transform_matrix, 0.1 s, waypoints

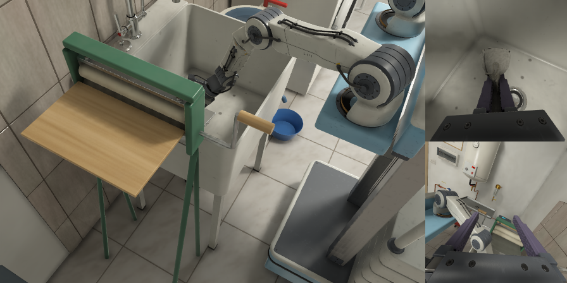R 596 -65 792, -16 98 -7, 93 17 32, 80. L 837 116 108, 53 32 -79, 54 -84 2, 12. Camera 326 888 1185, 26 -53 -81, -87 -49 3
right matrix: -0.328 0.931 -0.158 0.596 0.015 0.172 0.985 -0.065 0.944 0.321 -0.070 0.792; gripper: 0.080
left matrix: 0.653 0.544 0.527 0.837 0.438 -0.839 0.322 0.116 0.618 0.020 -0.786 0.108; gripper: 0.012

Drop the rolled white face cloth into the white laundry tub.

right matrix: -0.328 0.931 -0.159 0.596 0.014 0.173 0.985 -0.065 0.945 0.321 -0.070 0.793
left matrix: 0.669 0.520 0.532 0.839 0.430 -0.854 0.293 0.110 0.606 0.033 -0.795 0.033; gripper: 0.007
